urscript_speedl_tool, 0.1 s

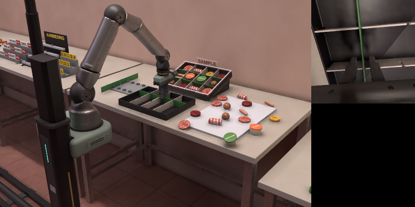R 24 716 1795, 1 100 0, -64 1 -77, 24. Base. Camera 762, -1 39 92, 100 3 0

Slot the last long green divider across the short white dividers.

speedl(in_tool([-0.138, -0.032, -0.111, 0.01, 0.00, -0.50]), a=5)
rq_move(198)
set_base([0.000, 0.000, 0.00])
